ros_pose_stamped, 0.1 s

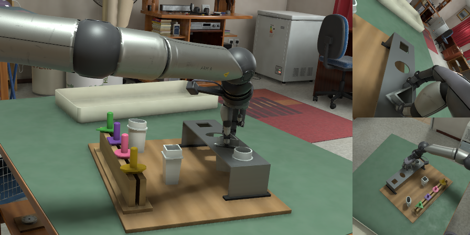R 656 -90 97, 0 0 -100, 52 85 0, 29, tips 12 15 104, 21 52 105, 5 60 105, -9 36 49. Base. Camera 223 -959 432, 32 90 -30, 95 -32 6
pose: {position: {x: 0.6557, y: -0.0904, z: 0.0969}, orientation: {x: 0.272, y: 0.962, z: -0.001, w: 0.000}}
gripper: {position: 0.0286}
thumb: {thumb_x: 0.0121, thumb_y: 0.0149, thumb_z: 0.1042}
index: {index_x: 0.0209, index_y: 0.0525, index_z: 0.1055}
middle: {middle_x: 0.0048, middle_y: 0.0597, middle_z: 0.1050}
ring: {ring_x: -0.0088, ring_y: 0.0356, ring_z: 0.0494}
base: {forward: 0.0000, left: 0.0000, turn_left: 0.000}

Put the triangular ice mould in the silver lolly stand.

pose: {position: {x: 0.6558, y: -0.0912, z: 0.0938}, orientation: {x: 0.272, y: 0.962, z: -0.002, w: 0.001}}
gripper: {position: 0.0136}
thumb: {thumb_x: 0.0131, thumb_y: 0.0213, thumb_z: 0.1034}
index: {index_x: 0.0200, index_y: 0.0491, index_z: 0.1045}
middle: {middle_x: 0.0051, middle_y: 0.0568, middle_z: 0.1043}
base: {forward: 0.0001, left: 0.0001, turn_left: 0.000}
